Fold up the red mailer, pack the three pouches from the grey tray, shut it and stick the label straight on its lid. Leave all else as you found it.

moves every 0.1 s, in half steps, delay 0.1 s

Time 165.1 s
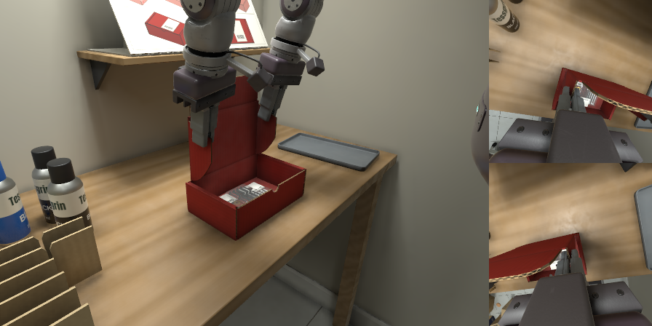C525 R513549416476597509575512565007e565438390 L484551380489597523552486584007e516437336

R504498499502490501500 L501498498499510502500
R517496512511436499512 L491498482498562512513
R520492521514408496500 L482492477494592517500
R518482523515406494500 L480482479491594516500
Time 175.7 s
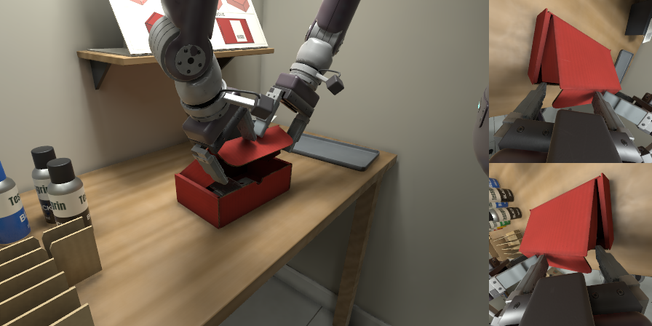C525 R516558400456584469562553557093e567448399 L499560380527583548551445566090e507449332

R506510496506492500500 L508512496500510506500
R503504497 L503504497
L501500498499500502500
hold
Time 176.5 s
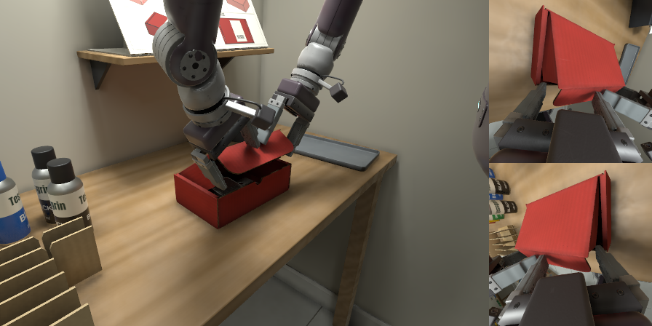C525 R516560399457585471559551563093e567449398 L498561377527585546557447563091e507450331

L485454489499564523494
L482464504498584531500
R503500499 L477486513495592534494
L492498523493594534500
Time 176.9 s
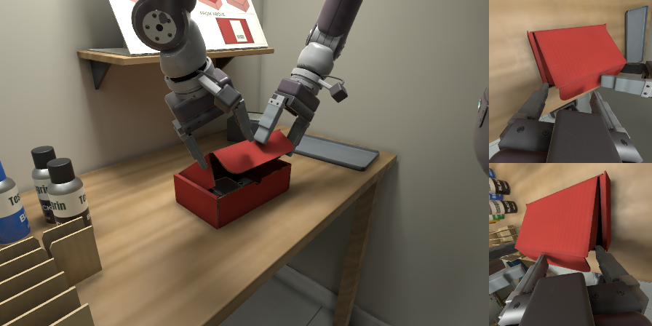C525 R516560399457585471559551563093e567449398 L494554376530590532588461528076e507445331

L514500528493594534494
L528500530492596531500
L532502532491594528495
L528512530492582525500
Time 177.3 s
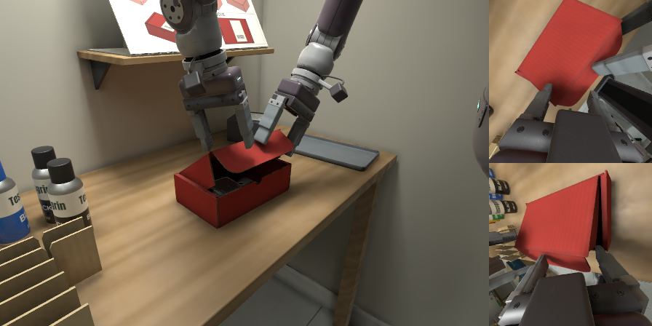C525 R517560399457585471559551563093e567449398 L496554382522597507591482463065e513446340

L523524525494566519505
L512532514496538511500
R502498501 L502534507
R511492510 L498522499
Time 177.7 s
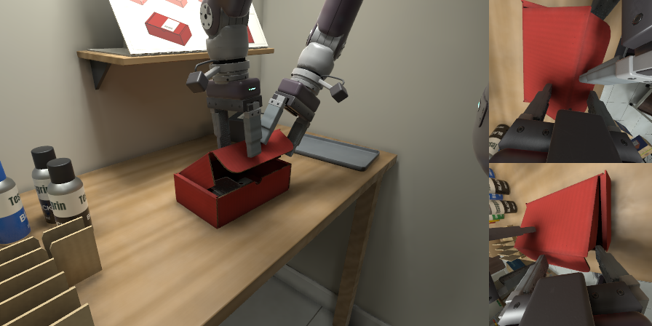C525 R517560399457585471559551563093e567449398 L500560387511599496571489431070e520451348

R524480523
R534456532
R537442535 L504502495
R526458523 L510502489
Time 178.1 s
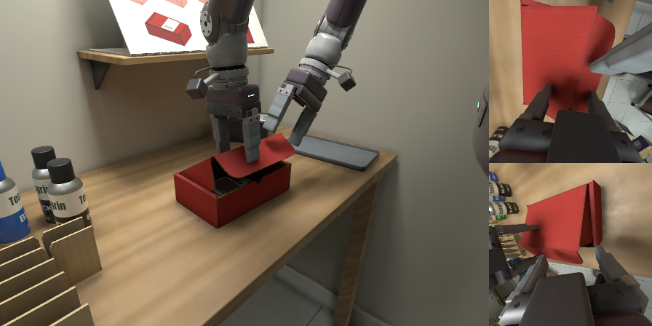C525 R522554405457585471559551563093e571445400 L500562387511599496571490431070e519453349

L519500481
R501498496500500500500 L523500476
L522500478501500498500
R501498498 L516500484
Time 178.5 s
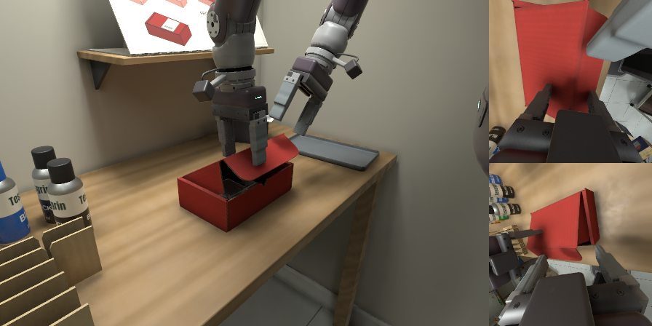C525 R524550407457585471559551563093e574441401 L503562384511599497571490431070e520451348

hold
hold
hold
R470508513512484508493
R438516528526466517481
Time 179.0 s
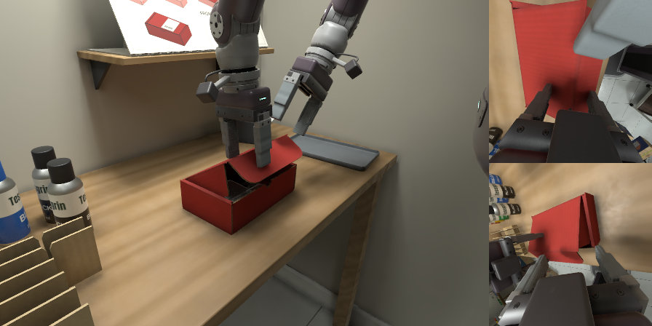C525 R524550407457585471559551563093e575441401 L504562383511599497571490431070e521449348

R418522538546450528500
R410524542560440535486
R409528540567430535500
R410532531568426529483
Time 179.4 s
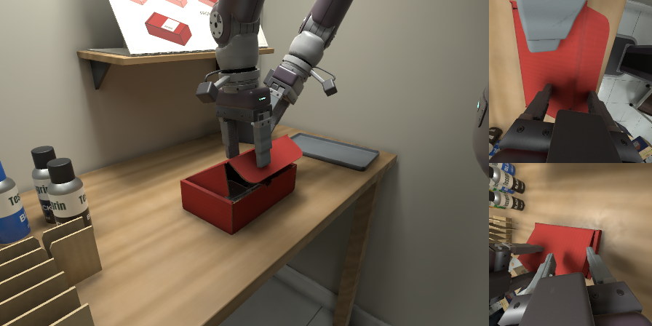C525 R508555414450584480525536590060e569450401 L504562383512599497571489431070e521449348

R409540521560420516500
R407546507546418502486
R417550496527426496500
R436548489511440491500
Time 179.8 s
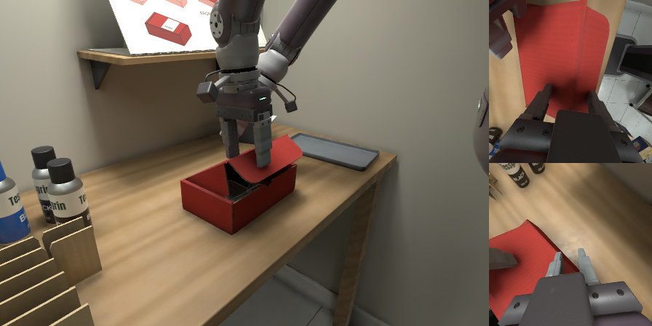C525 R489564419449585484466497594029e559466400 L504562383511599497571489431070e521449348

R456548481506448489493
R485552470505456491500
R506550462503464497500
R517538468502474501500
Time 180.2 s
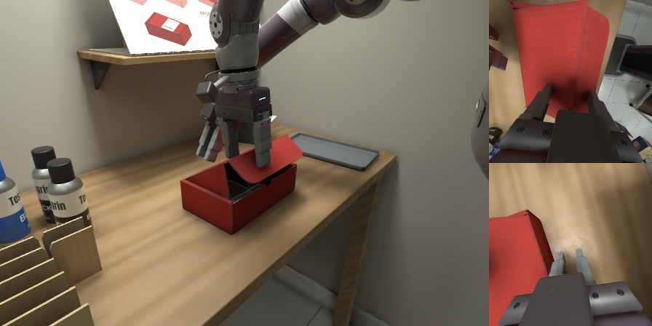C525 R479575415465589472432496573022e552490400 L504562383512599497571489431070e521449348

R517524480502484501500
R509510490
R503502497502500501497
R503498499500500500497
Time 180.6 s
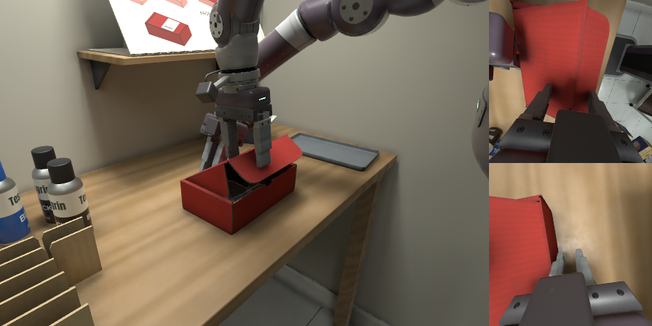C525 R482581410469590469423495563022e552495399 L504562383512599497571489431070e521449348

hold
hold
hold
L496504505500490500503
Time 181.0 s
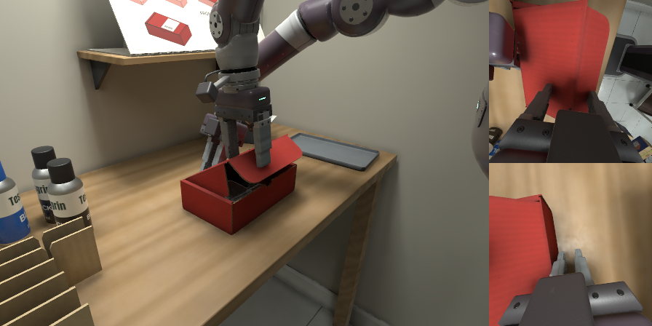C525 R482581411469590469422495563019e552495399 L504562383512599497571489431070e521449348

L490510511500482500504
R501498498 L487514513501486503500
R501498498 L487518513503494503496
L488516511503498503500
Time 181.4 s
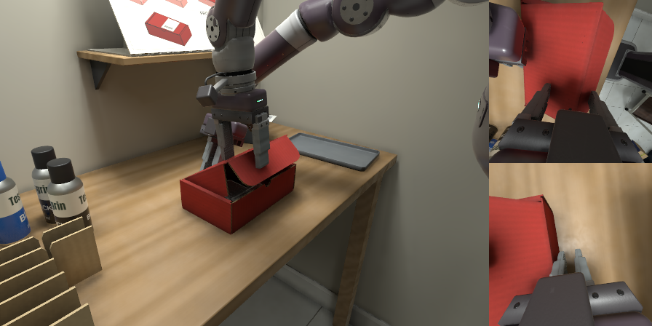C525 R481581411469590469423495563019e552495399 L502563385511599497577490437075e520452349

L491514508503500503494
L492510506503500505500
L494512504504500506508
L497516503506500506500
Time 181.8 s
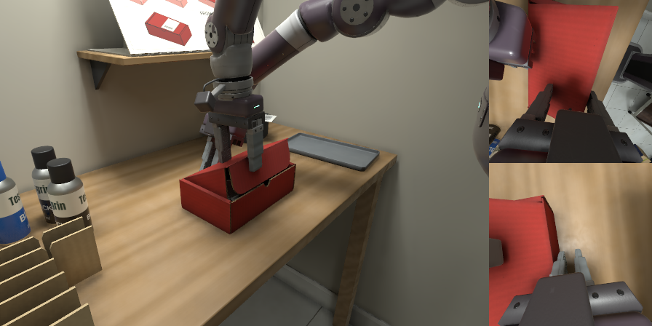C525 R481581410469590469423495563019e552495399 L500566386508600499578493437067e519454349

L499520502508500509511
L499524502509500511500
L500526500510500509508
L503526499504500501500
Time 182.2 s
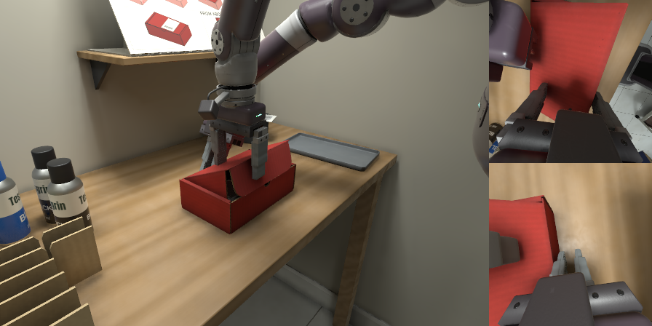C525 R481581410469590469423495563018e552495399 L500569387502600504578501438087e520454349

R502496501 L504514495496500494500
R500480513 L504512495490500486500
R499458527 L503510497489500484500
R508430532
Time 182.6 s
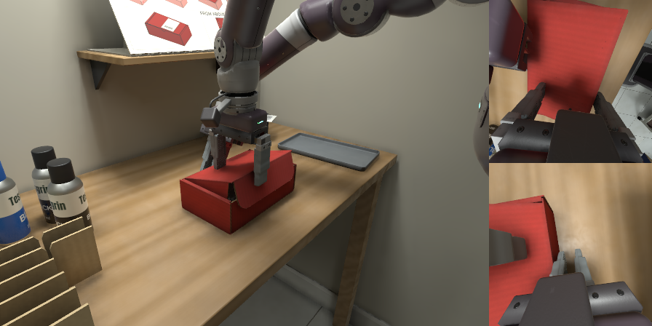C525 R481578412469590469423495563019e552494400 L500571387505600502578498437094e519458350

R524412529499500502500 L501506498496500494500
R552422502496500501500
R576450473492500499496
R590472452493500496500
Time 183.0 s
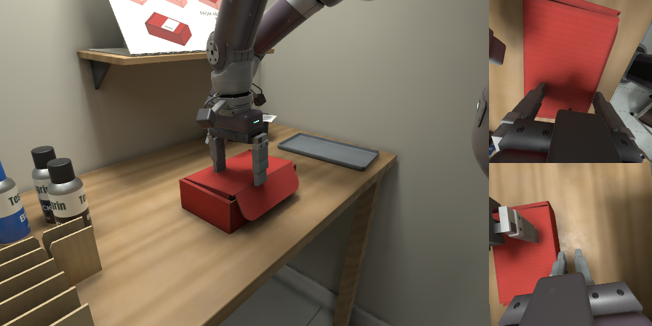C525 R489563416468589467423496563019e556471403 L500572387508600500578494438094e519459351

R598484444499500491500
R600490446510498482500
R597494450522498478497
R576502454522498478500
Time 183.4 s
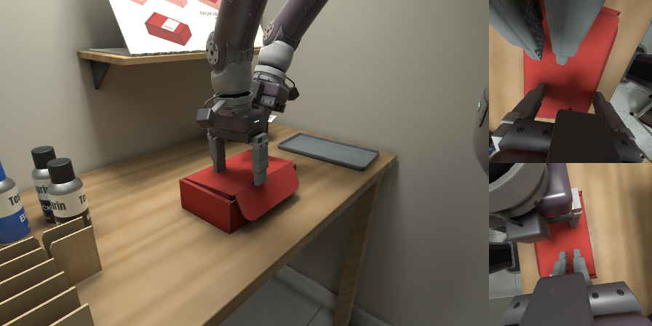C525 R506560406473591468423499564015e561457399 L500572387508600500578493438094e518459351

R552516458516498484500
R528540473509500490500
R510558489
R503554497
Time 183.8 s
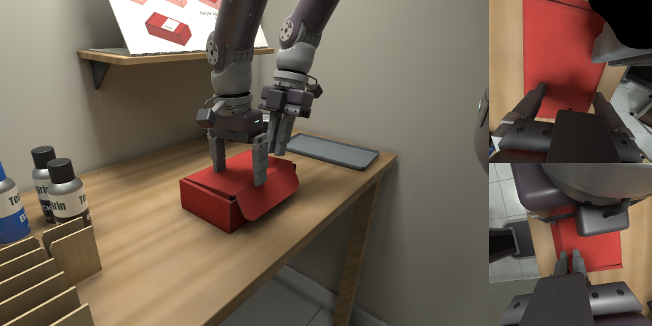C525 R518564399483596480423499563012e562452392 L500572387508600500578494438094e518459351

R503538499
R502522501 L503498499
hold
hold
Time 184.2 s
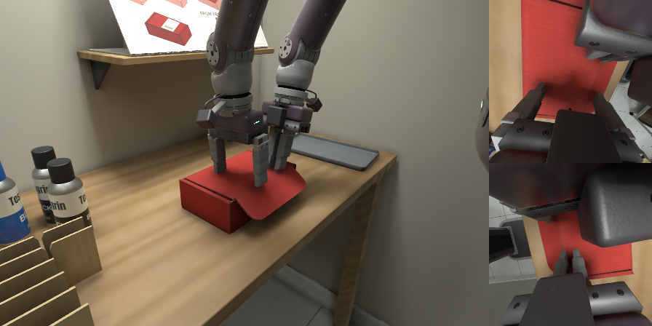C525 R518570398483597480423500563013e560457392 L501572386508600500578493438094e518459351

hold
hold
hold
hold
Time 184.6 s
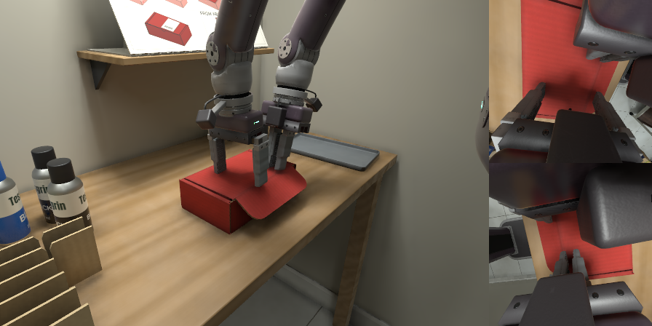C525 R518570398484597480423500563013e560457393 L501572386509600500578493438094e518459351

L499500502
L499500504
hold
hold
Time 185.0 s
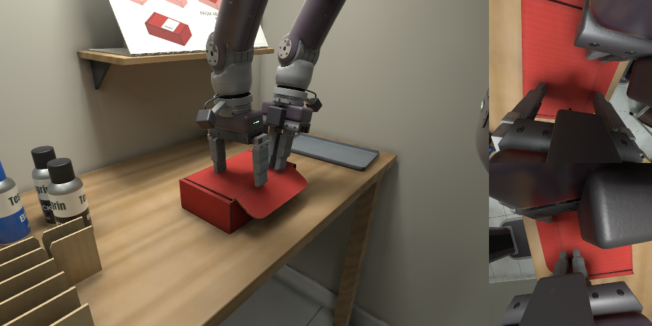C525 R518570398484597480423500563013e560457393 L501572386509600499578493438094e518460351

hold
hold
hold
R497500501
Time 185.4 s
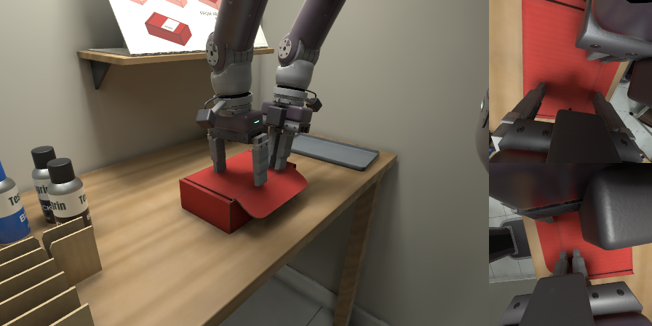C525 R518571398484597480423500563013e560457393 L501572387509600499578493438094e518460351

R494478500500502500500
R493454502e505462497 Le501500498
R496440501499502502503
R486442512
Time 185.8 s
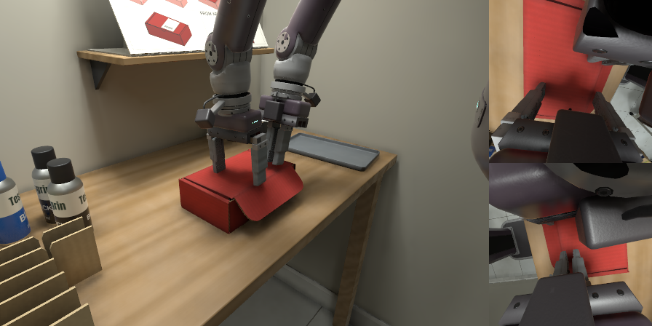C525 R517566399484597480423501564012e560453392 L500572387509600499578493438094e519459351

R472452527499500502500 L503496497
R457470547497500501500 L501476496
R451486560497500503504 L501454498
R455496559 L501438498
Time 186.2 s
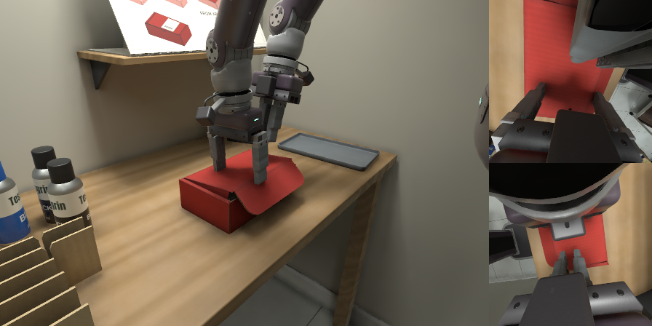C525 R510556406483596479424500565019e560451395 L500569387508600500578493438094e519455350

R463498549499500502500 L505432497
R472498535499500502500 L518438483506502506500
R481498525 L531450470512504514500
R491498514 L537468466512502514500
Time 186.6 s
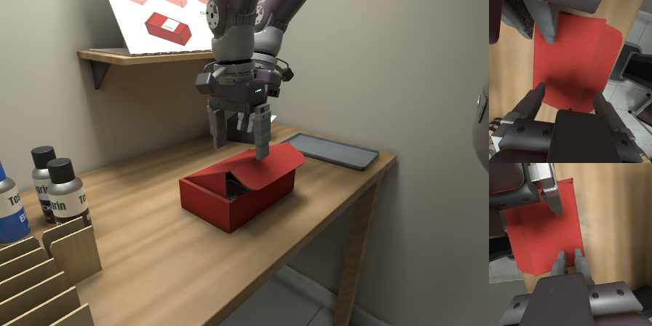C525 R503556415482596478423501564019e559457399 L501557386507600501578496437094e522446346

L533486469509500511500
L521496482
hold
hold
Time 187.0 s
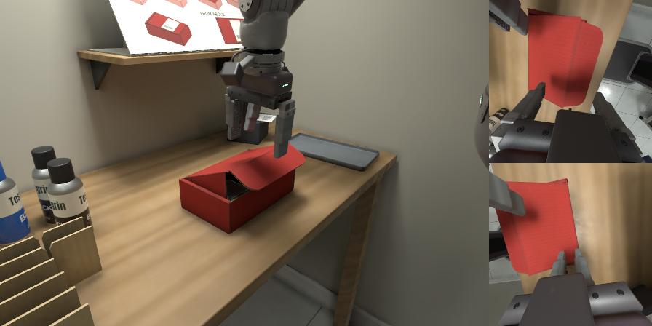C525 R501556417481596478424500565019e558459400 L508553380498600508577507437094e528437341

hold
hold
hold
L501500496
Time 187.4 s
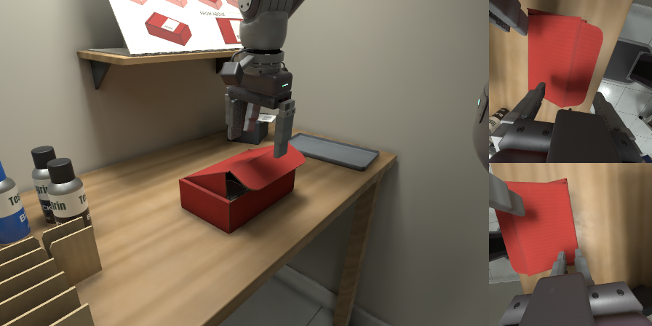C525 R501556417481596478424500565019e558459400 L508553380498600508577506437094e528437341

L502500494
hold
hold
hold
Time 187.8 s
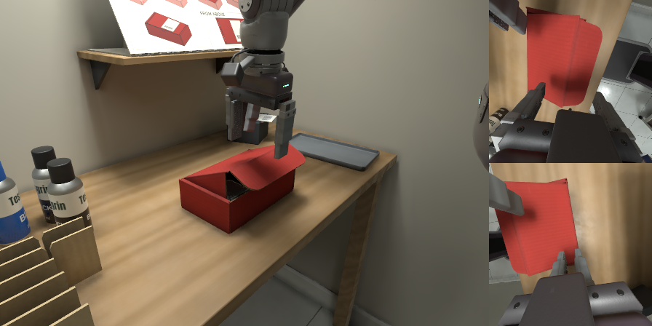C525 R501556417481596478424500565019e558459400 L508553380498600508577506437094e528437341

R480514502508500509500 L506518496506502506500
R456530505516498522500 L509538490511502512500
R431548505531496542500 L507550492513500517500
R418556505538496550500 L505548497515500518500
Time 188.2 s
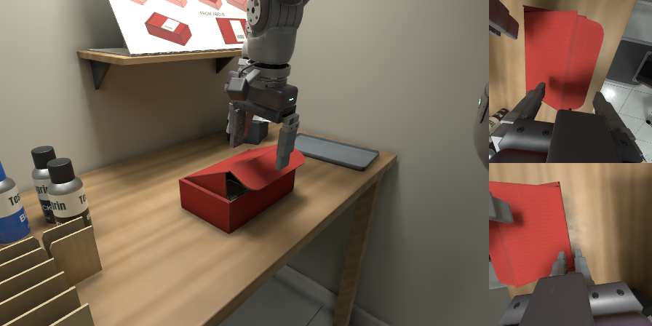C525 R492562418466593488424481562019e557463398 L509560378491599514576516437094e529440342

R425562496513498530500 L503540503513500513500
R438562484481498500500 L501530503510500509500
R466556470461498483500 L499516502
R499546466461500479500 L498504499
